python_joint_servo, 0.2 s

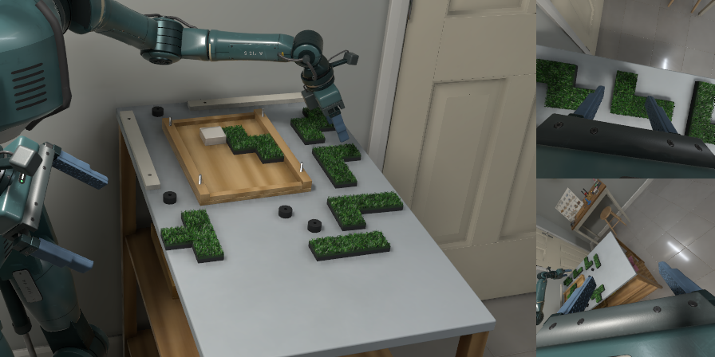R joints -14 53 59 140 -84 89 29, 332 -337 368, 70 40 -59, 18 -90 -40, 110. L joints 31 50 -17 69 -138 72 22, 545 550 78, 37 19 -91, 45 -89 0, 71. Torso joints 466. Base. Camera 690 -1178 1001, -14 84 -53, 98 21 7
right.servo_j([-0.247, 0.927, 1.037, 2.447, -1.469, 1.555, 0.500])
right.gripper.move(0.110)
left.servo_j([0.537, 0.871, -0.291, 1.198, -2.409, 1.249, 0.381])
left.gripper.move(0.071)
torso.move(0.466)
base.move(0.000, 0.000, 0.000)

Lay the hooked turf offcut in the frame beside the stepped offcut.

left.servo_j([0.538, 0.869, -0.292, 1.195, -2.414, 1.249, 0.388])
